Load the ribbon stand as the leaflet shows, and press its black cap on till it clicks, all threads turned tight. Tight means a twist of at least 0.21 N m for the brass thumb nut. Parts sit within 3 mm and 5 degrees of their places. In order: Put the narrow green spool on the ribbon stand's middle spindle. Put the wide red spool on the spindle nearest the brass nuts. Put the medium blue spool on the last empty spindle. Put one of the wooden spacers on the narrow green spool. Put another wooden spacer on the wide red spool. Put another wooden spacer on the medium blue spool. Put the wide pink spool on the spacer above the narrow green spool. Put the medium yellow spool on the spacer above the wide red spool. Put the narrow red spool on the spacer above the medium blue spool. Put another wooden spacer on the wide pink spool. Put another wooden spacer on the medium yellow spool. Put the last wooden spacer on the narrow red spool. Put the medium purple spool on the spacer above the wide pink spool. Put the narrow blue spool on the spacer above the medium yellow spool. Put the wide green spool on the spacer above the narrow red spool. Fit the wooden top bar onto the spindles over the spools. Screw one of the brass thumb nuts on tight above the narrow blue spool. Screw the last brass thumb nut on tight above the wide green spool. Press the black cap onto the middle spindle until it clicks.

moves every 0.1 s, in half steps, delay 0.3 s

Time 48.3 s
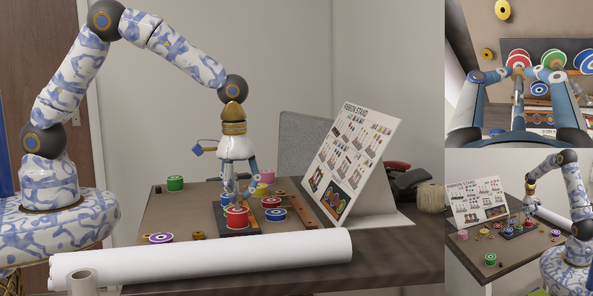C512 R503596533500600499543501590023t500479646i516510645m484510645e434489537

Rt500499500i501500500m500501500
Rt500499500i501501500m499501500
R500500500t500498500i502501500m498501500
Rt500498500i502501500m497501500
Rt500498500m498501500
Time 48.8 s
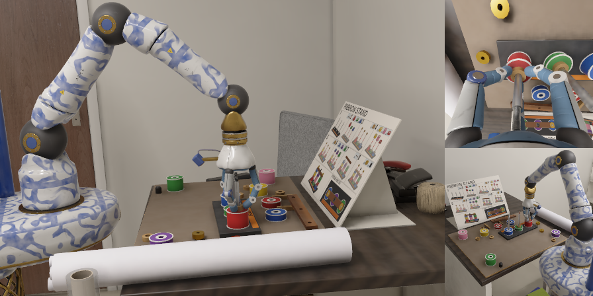C512 R503601533500600499543501590025t500478646i517510646m483510645e436491537

Rt500498500i503502500m497502500
Rt500498501i503502501m497502501
Ri503502501m497502501
R500496500t500498500
R500484500t500499500i502501501
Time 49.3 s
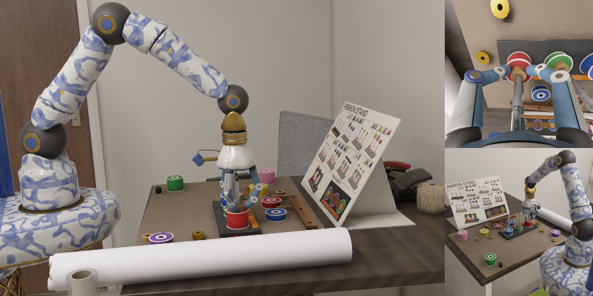C512 R503601533500600499543501590032t500475646i520512646m480512645e436491537

R498466501
R499438506m499500500
R500414510
R501404522
R502406536t500498500i502501500m498501500
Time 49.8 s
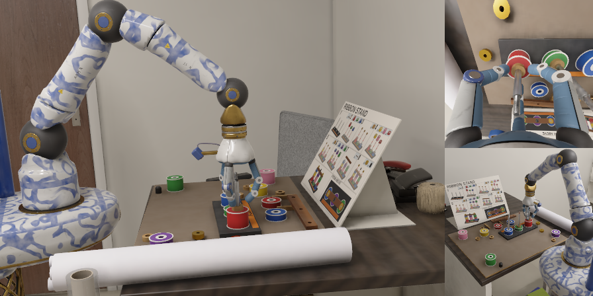C512 R503595533500600499543501590037t500473647i523513647m477513646e434489537

R503418555500504500500
R503432572500508500500
R504454586501516502500
R504476596501524502500
R505498601500528500500
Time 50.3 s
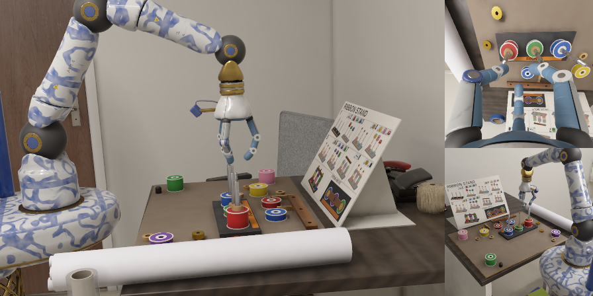C512 R503570544501600499545501589041t500472647i524514647m476514646e426483542

R505514601502530499500
R505526601502530499500
R504534596502528499500
R503546592502528499500
R504556586503528500500
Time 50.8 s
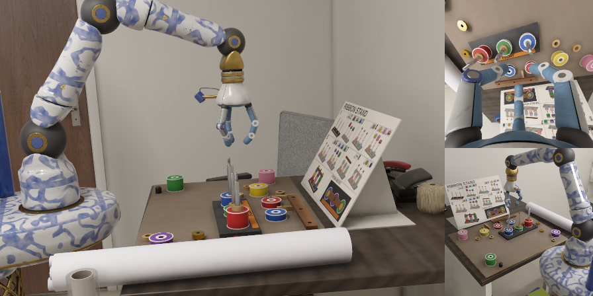C512 R504569574500600499568501574041t500471647i525514647m475514646e428484553

R504566576502528499500
R502576563502528499500
R500586550502528499500
R500590537502526499500
R501582522502520499500
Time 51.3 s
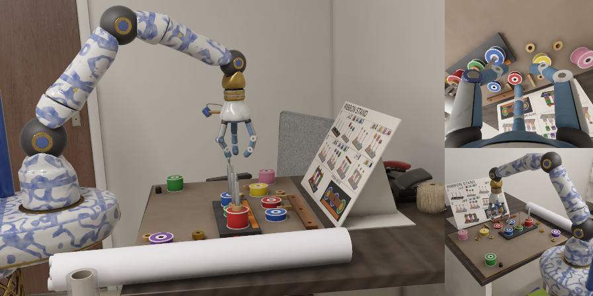C512 R505583595500600499583501555041t500471647i525514647m475514646e435490562

R500566510502514499500
R500546503
R500526500
R499512498502500499500
hold
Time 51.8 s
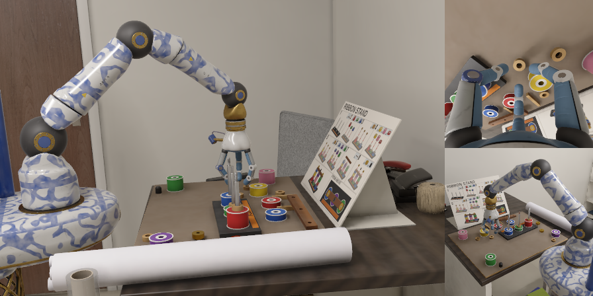C512 R505605602499600500593500538041t500471647i525514647m475514646e443499570

hold
hold
R503514500
R503528500t500503500i497498500m502499500
R500530500t500505500i496498500m504498500
R499526498e512510496
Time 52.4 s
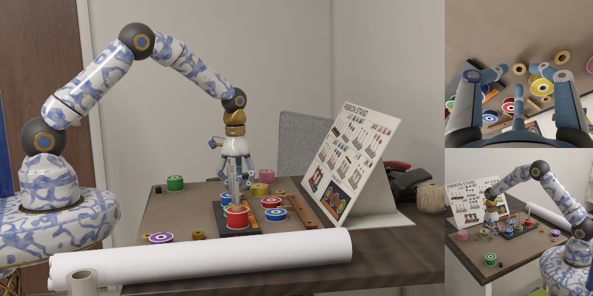C512 R505608602500600501593499538041t500471647i525514647m475514646e444501571

R500516500t500503499i495498498m504498499
Rt500501500i499499500m501499500
hold
Rt500502501i499499501m501499501
Rt500505500i496498500m503498500
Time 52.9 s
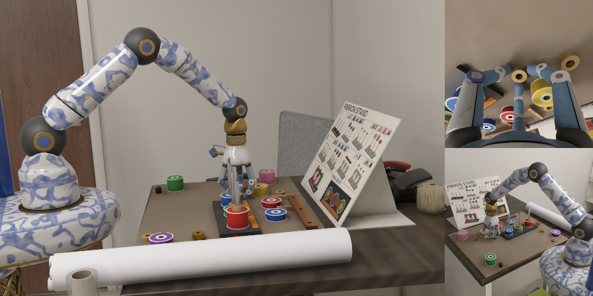C512 R505614602500600501593500538033t500476647i521512646m479512646e447504571

Rm504498500
Rt500506500i495497500m505498500
Rt500504500i499499500m504498500
Rt500503498i496498498m504498498
Rt500506497i492496496m507496496
Rt500507496i490495495m508495495
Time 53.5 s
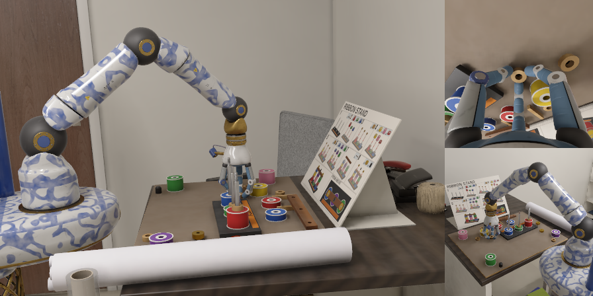C512 R505614602500600501593500538025t500480647i517510647m482511647e447504571

R500498500i491495496
R500484500
R499464498i492495496
R498434494
R498412491
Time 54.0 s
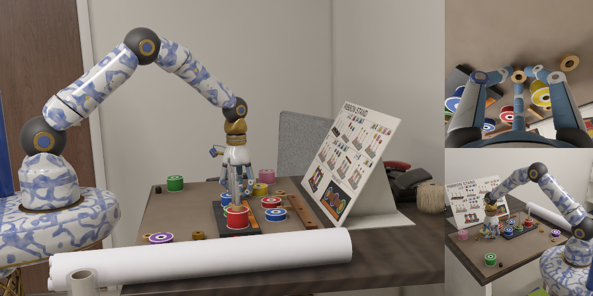C512 R505613602500600501593500538023t500481646i516510646m483510646e446503570

R496410488500498500500
R497420485500494500500
R496436481498484501500
R495448479498474501500
R494454475500468500500
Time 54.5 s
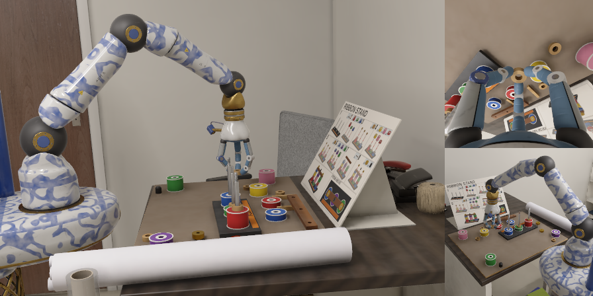C512 R505594600501600501592499539023t500481646i516509646m483510646e440495567

R493458470500466500500
R491464464500466503500
R492468462498464501500
R489472458500464500500
R488476457500466500500
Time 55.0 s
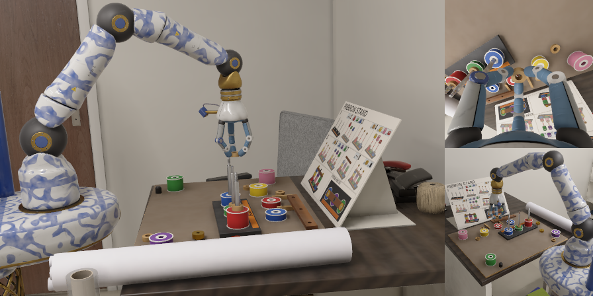C512 R503579592500600501576499565023t500481646i516509646m483510646e433488560

R489482458498466501500
R492488462498468501500
R494494465500474500500
R493502470500484500500
R495512479498492501500
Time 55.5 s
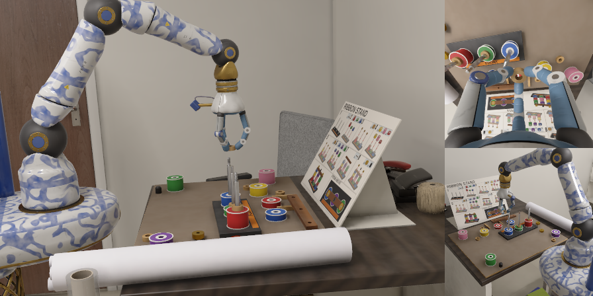C512 R500573580501600501550499586023t500481646i516509646m483510646e427484553

R497516490
R499512496
hold
hold
hold
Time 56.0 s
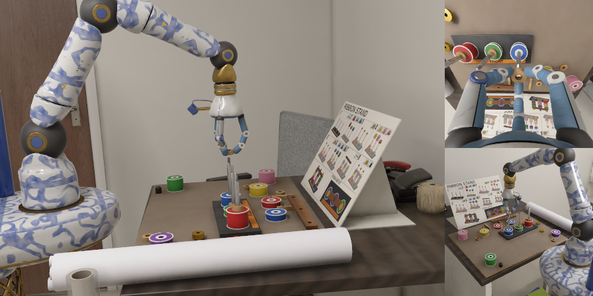C512 R499575575500600500543500590023t500481646i516509646m483510646e426483551

hold
R498506501501500502500
R498516501
R500530500503500500500
R500538500
R499530498
R500518500
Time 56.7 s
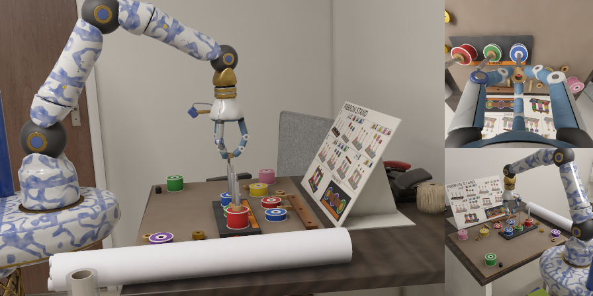C512 R499579576499600501543499590023t500481646i516509646m483510646e428484551

R500510500
hold
hold
hold
R498510501
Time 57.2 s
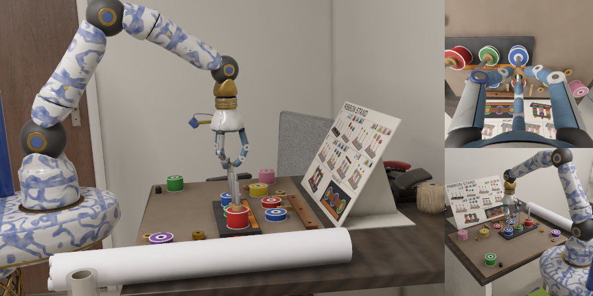C512 R499584575499600502543499590023t500481646i516509646m483510646e430485551

R498526501
R500546500
R500562500
R500562500
R500550500500500500500
R499534498
